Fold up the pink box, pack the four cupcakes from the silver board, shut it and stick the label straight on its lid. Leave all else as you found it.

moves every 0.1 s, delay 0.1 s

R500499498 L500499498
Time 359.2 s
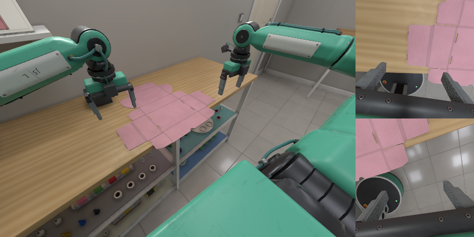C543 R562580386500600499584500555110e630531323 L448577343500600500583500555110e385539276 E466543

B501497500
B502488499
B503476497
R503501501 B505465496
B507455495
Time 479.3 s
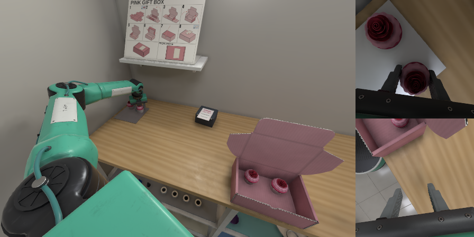C538 R642607286489599511563499578051e652566188 L433639452491597524594500534052e400561357 E539538

hold
L500498498500500500496
L500498498500500500509
L500498499501500500497
L500498499501500500509
hold
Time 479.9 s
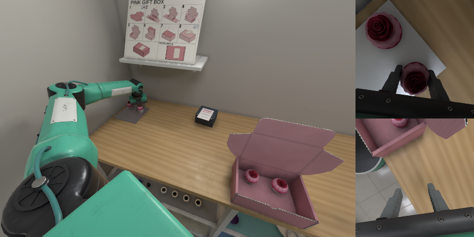C538 R642607286489599511563499578051e652566188 L433639452491597525594500534049e400561356 E539538

L502495496
L504490491
L507485483500501500500
L511482473499502500500
L518483463499503500500
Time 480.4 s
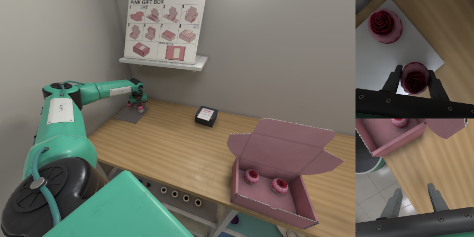C538 R642607286489599511563499578051e652566188 L434636449491596525594500533049e397560354 E539538

L526485455500503500500
L532488452500504500500
L536490451499505500500
L538491452499506500500
L540491453499507500500
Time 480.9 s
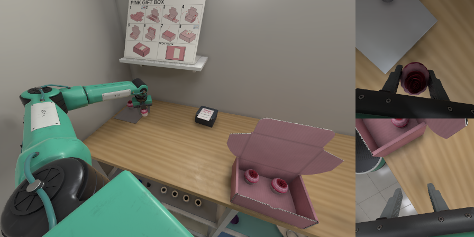C538 R642607286489599511563499578051e652566188 L448629427493596526596500527049e388561347 E539538

L540492453499507500500
L541492453500506499500
Re501500502 L541492453500506499500e509494508
L541492453499506500500e514491511
L541492454499507500500
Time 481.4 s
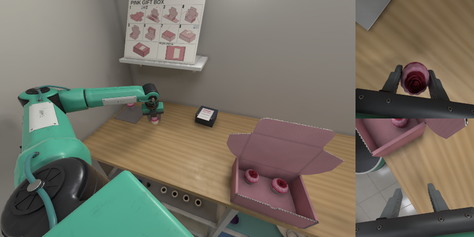C538 R642607286489599511563499578051e652567188 L469625402496596527599500515049e388560347 E539538

L540492454499507500500
L540492453499507500500
L541492453500506500500e529487521
L541492453500506500500
L540491454499506500500
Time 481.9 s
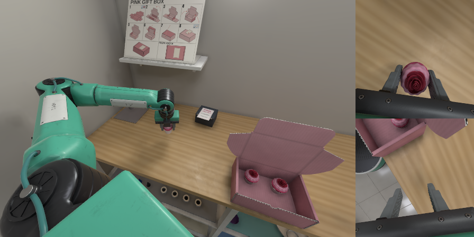C538 R642607286489599511563499578051e652566188 L491620378499596527600500503049e399554356 E539538

L540492453499507500500
L540492453500507499500
L541492454500507499500e555484520
L541493455499506500500e561483518
L543493457499506500500e564486515
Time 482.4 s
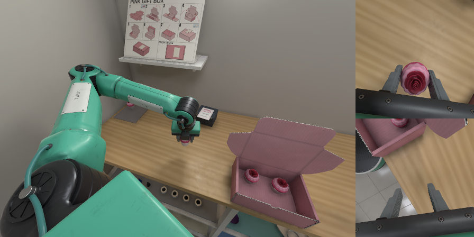C538 R641606286489599511563499578051e652566188 L512616354502596527600500491049e423547367 E539538

L545494459499507500500e567489510
L547496463500508499500e567490505
L549497466500508499500
L551497468500507499500
L552498469500507500500
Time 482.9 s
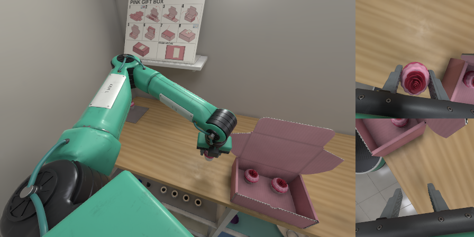C538 R641607286489599511563499578051e652566188 L536614334505596526598500478049e459541371 E539538

L553499469500507500500
L552499470500505499500e560501484
L552499470499504499500e557501480
L552500471499503499500e554501477
L551501472500502499500e552506475
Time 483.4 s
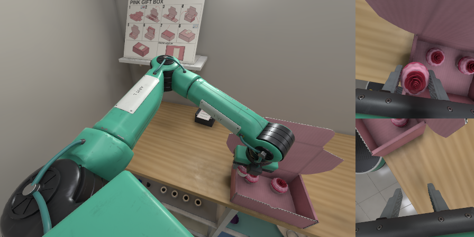C538 R641607286489599511563499578051e652566188 L562614319507597525595501469049e493541364 E539538

L551501472e550507472
L547506474500501499500
L540514478
L529524484500501499500
L518534491
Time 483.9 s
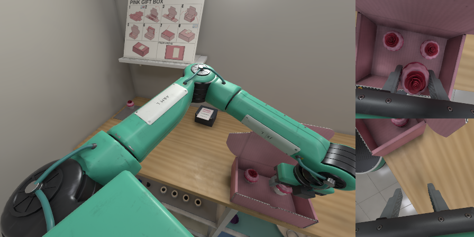C538 R641607286489599511563499578051e651566189 L590617303508597524594501466049e518544350 E539538

L509539496
L502539499
L499531500
L498520501
L498510501
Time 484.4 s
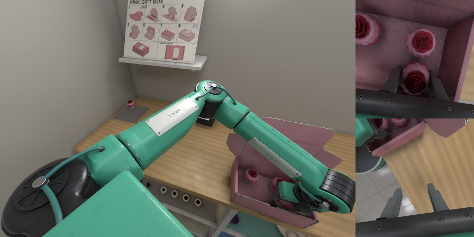C538 R641607286489599511563499578051e651566188 L596636300509597524594500466049e524556345 E539538

hold
hold
hold
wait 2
L497499500
hold
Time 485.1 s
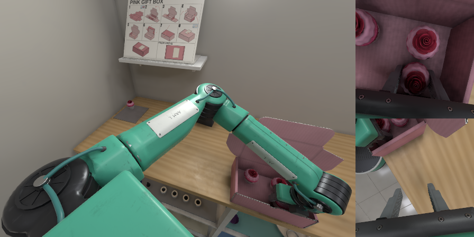C538 R641607286489599511563499578051e651566189 L596639300509597524594500466049e524557345 E539538

hold
hold
L498499500500500500519
hold
hold
L499499500
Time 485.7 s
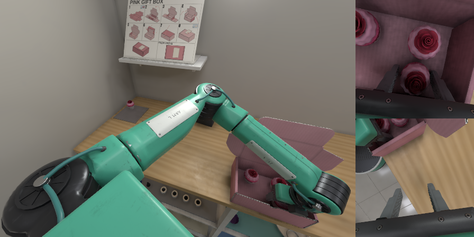C538 R641607286489599511563499578051e651566189 L595639300509597524594500466068e524557346 E539538

L499495500
L499484500
L498471501
L495459502
L487456506500500500504
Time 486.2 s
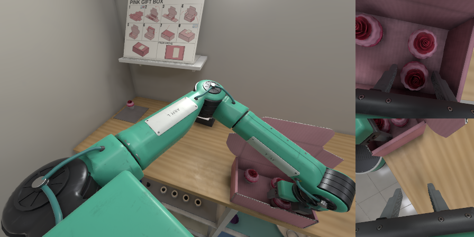C538 R641607286489599511563499578051e651566188 L595633301509597524594500466068e523554346 E539538

L476461512
L464472519500499500500
L452485526
L444495531500499500500
L440500533500498500500e444495529
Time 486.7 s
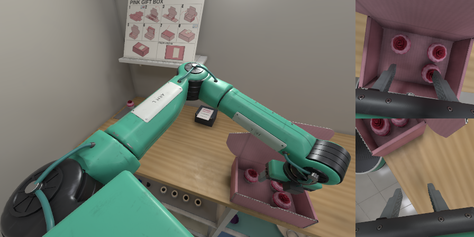C538 R641607286489599511563499578051e651566189 L581616308509597524594500466072e509543356 E539538

L438502533500497501500e441497526
L437502533500496501500e436499523
L437501534500494501500e433502519
L437501535500493501500e428504515
L438501535500492500500e425504509
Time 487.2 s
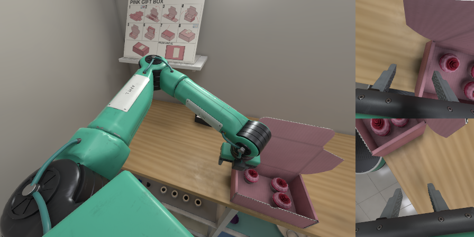C538 R641607286489599511563499578051e652566188 L553616324508597525596499471072e475541369 E539538

L439502537500491500500e422505503
L441502539500491501500
L442503542500492501500
L445505545501493501500
L447506547501493501500e429514480
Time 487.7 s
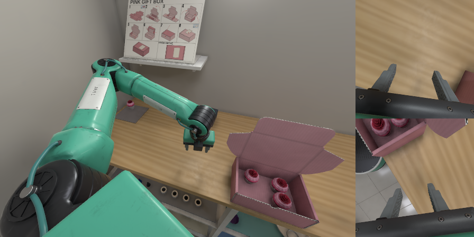C538 R641607286489599511563499578051e652566188 L519617346504597525599499487072e433545370 E539538

L449506548501493501500e436514476
L449506548500493501500e443516473
L449507547500493500500e450518471
L449507548501493500500e457516471
L449506548501494501500e464514473
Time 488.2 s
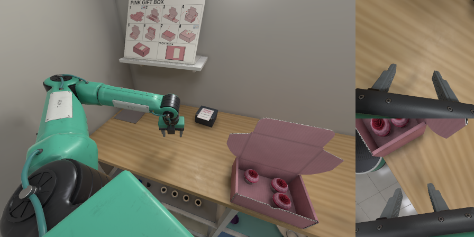C538 R642607286489599511563499578051e652566188 L492621371501597525600500499072e399555356 E539538

L449506548501494501500e470512475
L450505548501493500500
L450505547500493500500
L450506547500494501500
L450506548501494501500
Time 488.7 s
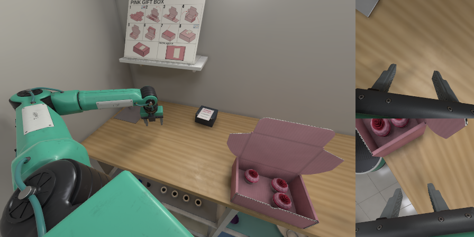C538 R642607286489599511563499578051e652566188 L466625397498597525599500511072e383561342 E539538

L450506547501493500500
L450504547501493500500
L451505548501493501500
L452505549501493501500
L456506549501494500500
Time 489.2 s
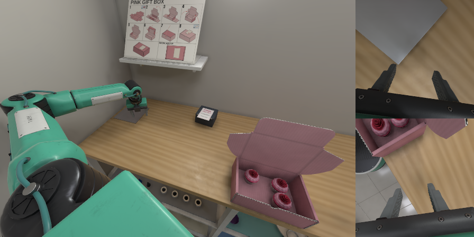C538 R642607286489599511563499578051e652566188 L439628423494597525597500523072e381562340 E539538

L461505547501494500500
Re501500502 L468504542501494501500e521493521
L477503533501496501500e522494520
L486500523501497500500e518495515
L494499510
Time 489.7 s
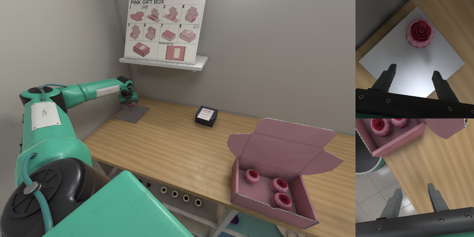C538 R642607286489599511563499578051e652567188 L419632446492597524595500533072e389560347 E539538

hold
L501498499
hold
L501499501
L499500506
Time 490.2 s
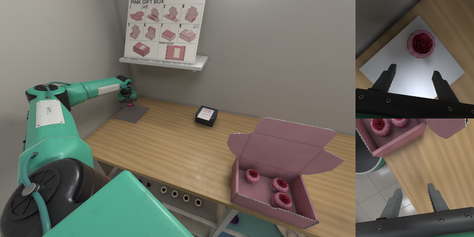C538 R642607286489599511563499578051e652566188 L417632449492597524594500534072e391559349 E539538

L497502512
L494504518501500501500
L493505521
L492507521
L494508518
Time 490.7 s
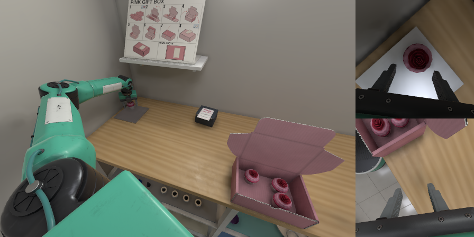C538 R642607286489599511563499578051e652566188 L415634456491597525594500534072e398559355 E539538

L495508513
L497506507
L498502502
hold
hold
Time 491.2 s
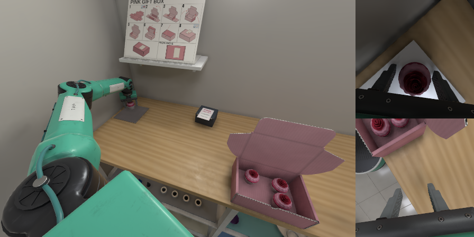C538 R642607286489599511563499578051e652566188 L413639463491596525594500534072e406561360 E539538

L501498498500500500497
L501498498500500500496
hold
L500498499500500500497
hold
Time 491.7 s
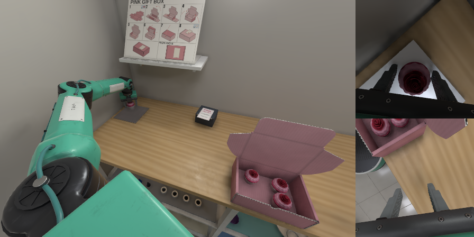C538 R642607286489599511563499578051e652566188 L413639463491596525594500534068e406561360 E539538

L500499498500500500497
hold
L500498498500500500497
hold
L500498499500500500497
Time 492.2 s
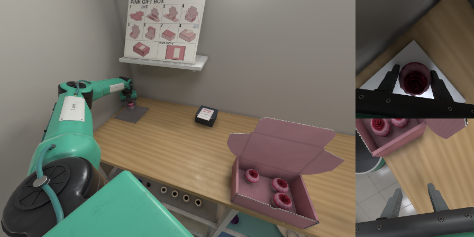C538 R642607286489599511563499578051e652566188 L413639463491597525594500534059e406561360 E539538

hold
L500498499501500500497
hold
L500498498500500500500
L501498498500500500497
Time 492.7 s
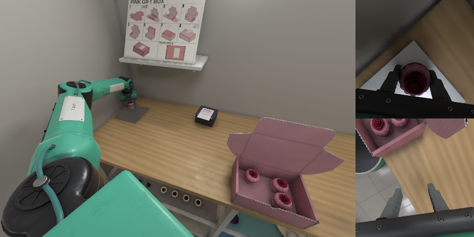C538 R642607286489599511563499578051e652566188 L413639463491596525594500534053e406561360 E539538

hold
hold
hold
hold
L500498498500500500497
L501498497500500500496
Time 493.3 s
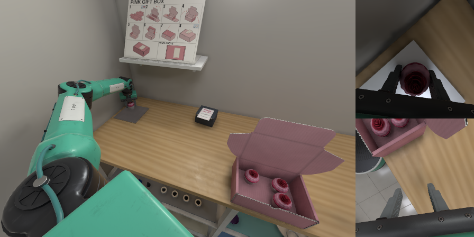C538 R642607286489599511563499578051e652566188 L413639463491596525594500534050e406561360 E539538

L501497497500500500509
L500497498500500500497
hold
hold
hold
hold
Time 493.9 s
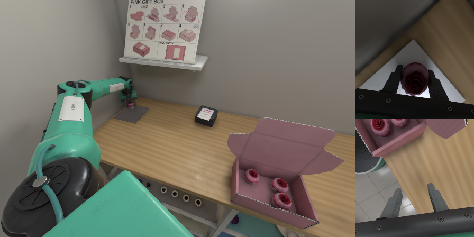C538 R642607286489599511563499578051e652566188 L413638463491597525594500534047e405561359 E539538

L503492493
L506486486500501500500
L511482476500502500500
L516481466500502500500
L524484457500503500500
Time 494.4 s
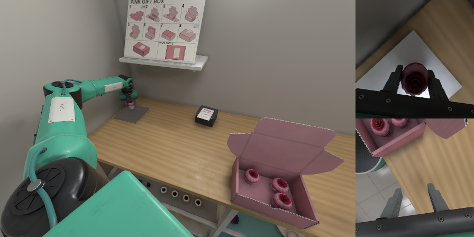C538 R642607286489599511563499578051e652566188 L416634457491597525595500533047e399559355 E539538

L531487452500504500500
L538490451500505500500
L541491452499505499500
L544492453499506499500
L545492453499506500500
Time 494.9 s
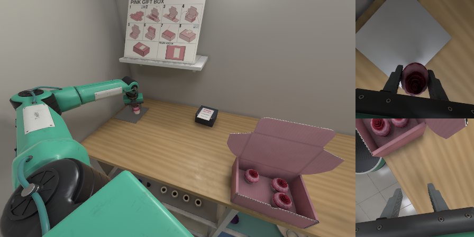C538 R642607286489599511563499578051e652566188 L435628432493596526597500525047e384561343 E539538

L545492453499506500500
L545493454499506499500
L545493454500506499500
L545493453500506500500
L545493454499505500500
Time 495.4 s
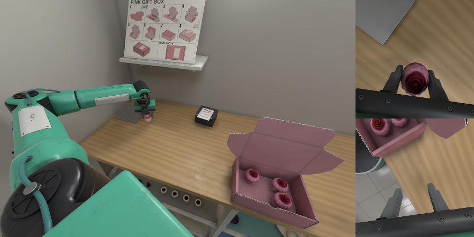C538 R642607286489599511563499578051e652566188 L458624408496596527599500514047e382561341 E539538

Re501500501 L545493454499506500500e516491516
L545493454499506500500e520489518
L545492453499506499500e525487520
L545493453499506499500
L545492454500506500500
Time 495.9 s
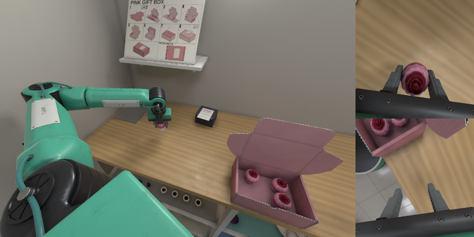C538 R642607286489599511563499578051e652567188 L479621386499596527600500505047e390558349 E539538

L545493454499506500500
L545493454499506500500e545481527
L544493454499506500500
L544492454500506500500
L544492454499506499500
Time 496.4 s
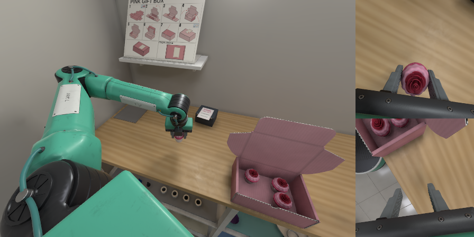C538 R641606286489599511563499578051e652567188 L505616360501596527600501493047e411548362 E539538

L545493455499506499500e565483518
L547494457500506499500e571483514
L549495460500506500500e573488510
L551497462499507500500e573492504
L553497465499508499500e570493498
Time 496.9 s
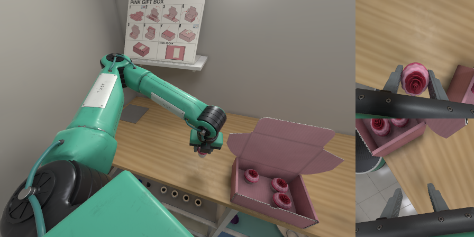C538 R641607286489599511563499578051e652567188 L530614338504596526598501482047e447540371 E539538

L553497467500508499500e569497493
L553498467500507499500e567500489
L552500466499507499500e563500485
L550502466499506499500
L544508468500504499500
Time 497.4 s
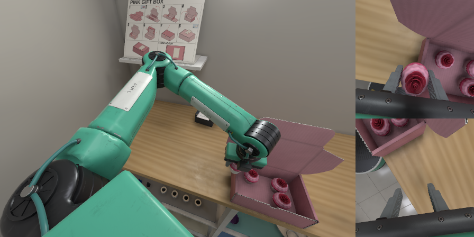C538 R641607286489599511563499578051e652567188 L558614320508597525595501469047e483538367 E539538

L535517473500503499500
L524529481
L514539488500501500500
L506541495
L501537499
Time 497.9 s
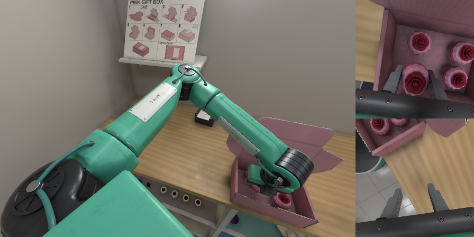C538 R641607286489599511563499578051e651567189 L573628309508597525594501466047e505546359 E539538

L499527500
L498516500
L498506500
L498501500500500499500
hold
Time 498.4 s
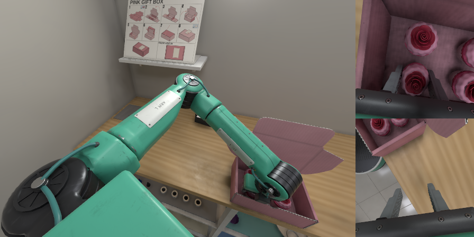C538 R641607286489599511563499578051e651567188 L573639308509597525594501466047e508554358 E539538

hold
L499499500
hold
L499500501
L498500501
L498500501
hold
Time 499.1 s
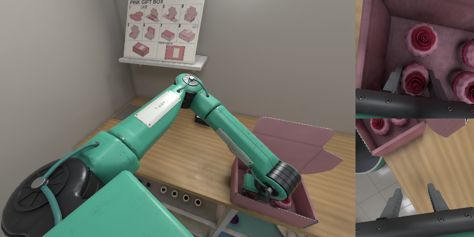C538 R641607286489599511563499578051e651567188 L573639309509597525594500466047e508554358 E539538

hold
L499499500500500500521
hold
hold
hold
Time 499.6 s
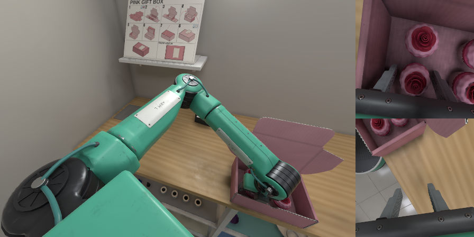C538 R641607286489599511563499578051e651567188 L573639309509597525594500466068e507554358 E539538

L498497500
L498489500
L499479500
L498468500e495477500
L495459501500500500492e491472501
L488453505e482472505
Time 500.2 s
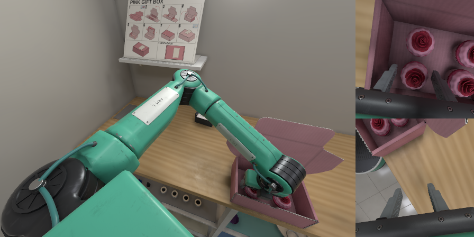C538 R641607286489599511563499578051e651567188 L573631309509597524594500466068e506548359 E539538

L480454509
L474461512500499500500
L472469512
L474478511500499500500
L479486509
